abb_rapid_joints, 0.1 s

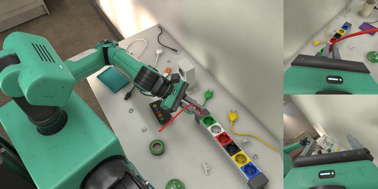R joints 4 48 46 117 -64 76 -12, 453 -451 360, 65 76 -7, 71 -64 -30, 110. L joints 65 22 -73 128 -138 66 25, 458 -114 175, 39 -71 -58, -92 -33 -22, 12. Torso joints 570. Camera 62 -488 944, 30 57 -76, 76 -63 -17
T_ROB_R: MoveAbsJ [4.1,48.5,46.3,117.3,-63.7,76.1,-12.2], vmax, fine, tool0;
T_ROB_R: g_MoveTo 110.0;
T_ROB_L: MoveAbsJ [65.3,22.4,-72.6,128.5,-138.4,66.2,25.2], vmax, fine, tool0;
T_ROB_L: g_MoveTo 11.9;
Set_torso [569.9];

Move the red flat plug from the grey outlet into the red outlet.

T_ROB_R: MoveAbsJ [4.1,48.6,46.3,117.3,-63.7,76.1,-12.2], vmax, fine, tool0;
T_ROB_L: MoveAbsJ [63.3,17.0,-72.5,125.4,-141.0,71.4,33.4], vmax, fine, tool0;
T_ROB_L: g_MoveTo 0.0;
